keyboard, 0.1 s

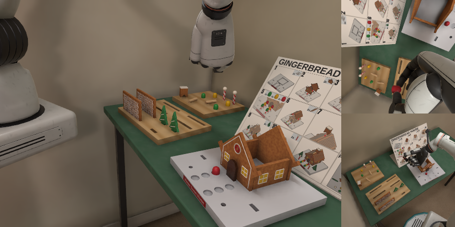R 121 104 780, -6 21 98, 15 97 -20, 4, tips 24 47 154, 26 82 157, 9 62 99, -14 58 88, -30 57 79. Base. Camera 1181, 1 37 93, 100 -3 0

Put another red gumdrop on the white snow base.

> d4 f2 s13 e4 j4 x4
